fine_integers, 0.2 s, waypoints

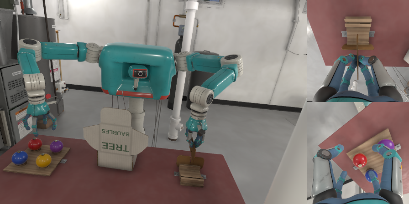R 468 -369 104, -2 -1 -100, 98 20 -2, 88, tips 0 -51 123, 51 0 123, 0 51 123, -51 0 123. L 512 304 129, -1 2 -100, 70 -71 -2, 3, tips 0 7 123, 8 0 123, 0 -8 123, -8 0 123. Base. Camera 1201 130 564, -93 -1 -36, -5 99 9
46780,-36867,10404,-19751,-24289,285,8830,0,-5099,12334,5111,0,12323,0,5070,12329,-5070,0,12329,51173,30392,12853,-28883,-11884,-13,252,0,749,12297,850,0,12300,0,-842,12277,-790,0,12263,0,0,0

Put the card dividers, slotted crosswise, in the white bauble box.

46786,-36870,10396,-19753,-24289,283,8827,0,-5094,12338,5078,0,12323,0,5079,12323,-5079,0,12323,51312,30282,12327,-28910,-11814,-5,0,0,-322,11683,-546,200,11502,0,614,11404,511,150,11509,5,0,-6
